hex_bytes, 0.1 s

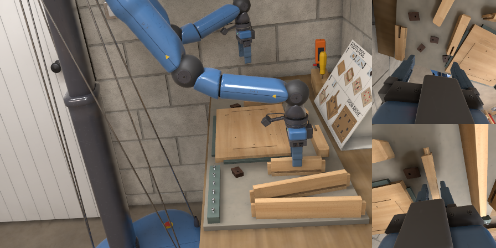R 256 679 1033, 0 100 0, -12 0 -99, 32. L 192 532 1665, 0 100 0, 10 0 -100, 94. Base. Camera 753, -6 44 89, 99 13 0

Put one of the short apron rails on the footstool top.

8037FC812800800800A84800800800800800800000800800800
